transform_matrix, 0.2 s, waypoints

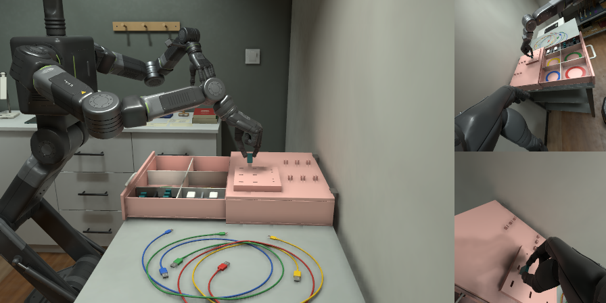R 662 -232 954, 6 0 -100, 100 -1 6, 5, tips 15 32 124, 16 59 125, 6 44 64, -10 41 57, -22 41 51. L 458 215 1085, 0 0 -100, -57 82 0, 96, tips 15 12 123, 21 -106 124, 4 -106 125, -13 -107 122, -28 -104 102. Base. Camera 641 -1363 1324, -4 95 -31, 100 4 0
right matrix: 0.007 0.998 0.061 0.662 1.000 -0.007 0.003 -0.232 0.004 0.061 -0.998 0.954; gripper: 0.005; thumb: 0.015 0.032 0.124; index: 0.016 0.059 0.125; middle: 0.006 0.044 0.064; ring: -0.010 0.041 0.057; little: -0.022 0.041 0.051
left matrix: -0.822 -0.570 0.000 0.458 -0.570 0.822 -0.003 0.215 0.002 -0.002 -1.000 1.085; gripper: 0.096; thumb: 0.015 0.012 0.123; index: 0.021 -0.106 0.124; middle: 0.004 -0.106 0.125; ring: -0.013 -0.107 0.122; little: -0.028 -0.104 0.102
base: 0.000 0.000 0.000

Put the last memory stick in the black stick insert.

right matrix: -0.002 0.999 0.052 0.564 1.000 0.002 -0.004 -0.260 -0.004 0.052 -0.999 0.948; gripper: 0.000; thumb: 0.016 0.042 0.120; index: 0.018 0.048 0.122; middle: 0.006 0.045 0.063; ring: -0.010 0.043 0.056; little: -0.021 0.041 0.051
left matrix: -0.821 -0.571 0.003 0.458 -0.571 0.821 0.000 0.215 -0.002 -0.002 -1.000 1.085
